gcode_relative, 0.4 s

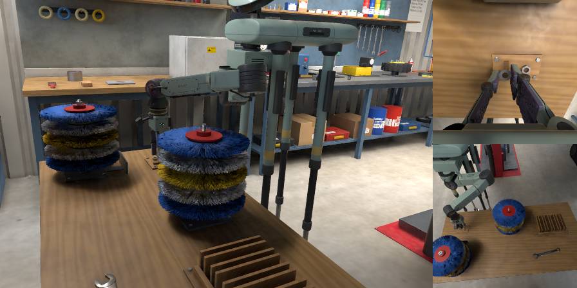R 566 100 61, 0 0 -100, 14 -99 0, 22. Base. Camera 773 1347 502, -32 -90 -31, -95 32 4

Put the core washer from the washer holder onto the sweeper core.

G91 G1 X-7.1 Y51.2 Z71.9 A-0.2 B0.2 C7.5 S20.8
